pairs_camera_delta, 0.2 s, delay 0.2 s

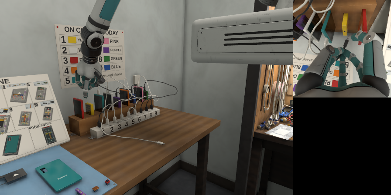R -267 -46 883, -27 70 66, -93 -36 0, 0, tips 0 -5 143, 48 -15 147, 6 6 143, -5 9 144, -10 -1 146. Base. Camera 354, -1 -97 -23

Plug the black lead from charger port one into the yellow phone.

position x=+1 y=+2 z=+1 rotation rx=+0.1 ry=-0.3 rz=-0.5 thumb thumb_x=+0 thumb_y=+13 thumb_z=-9 index index_x=+0 index_y=+0 index_z=+0 middle middle_x=-8 middle_y=-10 middle_z=-9 ring ring_x=+7 ring_y=-11 ring_z=-9 little little_x=+14 little_y=+2 little_z=-8 | base forward=+0 left=+0 turn_left=+0.0
